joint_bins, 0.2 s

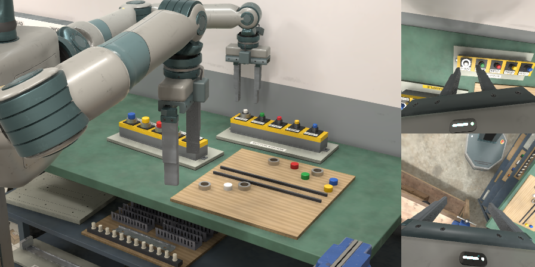R joints 113 39 -87 115 -66 98 -102, 495 -166 311, 0 0 -100, 0 100 0, 128. L joints 38 89 -35 87 89 -93 -97, 444 719 128, 0 0 -100, 100 -7 0, 48. Torso joints 709. Base. Camera 807 -1221 820, -24 89 -38, 97 25 0

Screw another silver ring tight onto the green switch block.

128 128 128 128 128 128 128 255 132 123 132 133 124 121 166 95 128 128 128 128
